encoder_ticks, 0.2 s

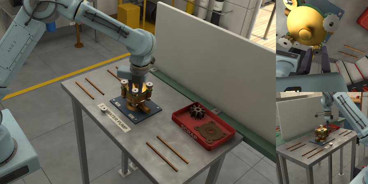R joints -10 40 -53 91 11 79 72, 555 -204 117, 0 0 -100, 58 -81 0, 25. Torso joints 479. Base. Camera 31 -811 717, 52 61 -60, 78 -63 4
1929,2502,1443,3078,2178,2948,2869,25,479,0,0,2048

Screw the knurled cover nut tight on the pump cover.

1879,2549,1330,3092,2243,2997,3109,15,479,0,0,2048
